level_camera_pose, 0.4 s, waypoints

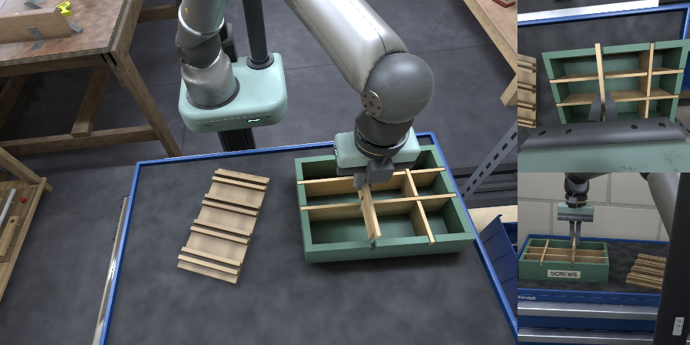R 124 494 290, -1 100 5, 100 0 4, 5. Camera 596, -10 83 54, 99 12 0
R531624323499600505600500504005

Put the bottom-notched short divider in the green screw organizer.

R531627322500600506600500505000
